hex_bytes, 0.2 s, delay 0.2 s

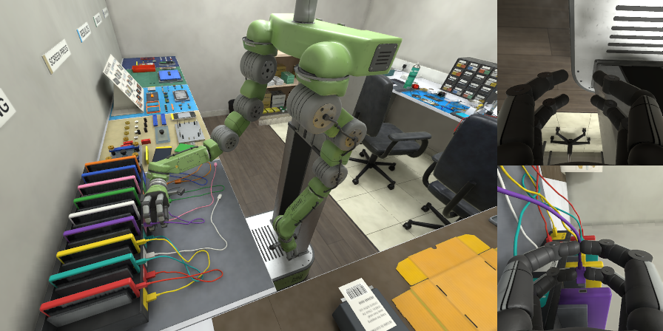R -254 569 405, 26 1 -97, -2 -100 -1, 0, tips 18 -6 131, 18 7 131, -18 11 130, -18 -11 130. L 246 1033 600, 25 96 9, -35 0 94, 30, tips 18 23 147, 18 -23 147, -18 -23 147, -18 23 147. Base. Camera 1495, 3 63 78, 100 -4 0

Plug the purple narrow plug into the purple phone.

7CE8077FB7ED7F17FFFFF800800800800800800800800800800800800800800800800800800C26800800800800800800800800800800800800800800800
